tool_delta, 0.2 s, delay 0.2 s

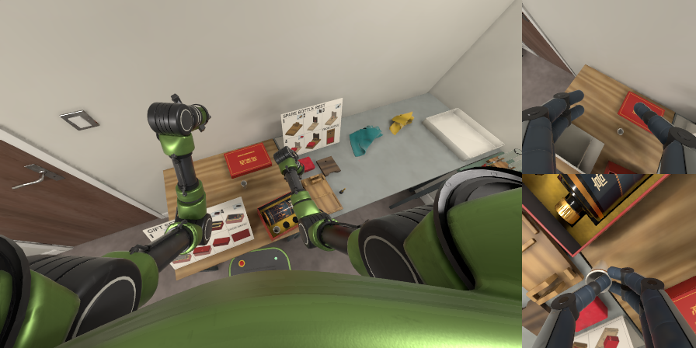R 172 883 441, -1 100 3, -99 -1 11, 0, tips 0 -6 145, 12 6 146, -12 5 146. L -249 486 448, -40 82 40, 71 0 71, 70, tips 0 44 145, 12 -43 146, -12 -42 147. Base. Camera 1783, 0 88 47, 100 0 0

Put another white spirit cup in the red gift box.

R557498421501482465500t500512494i500490496m500491496 L500500500500500500501t500500500i500500500m500500500 B500500500
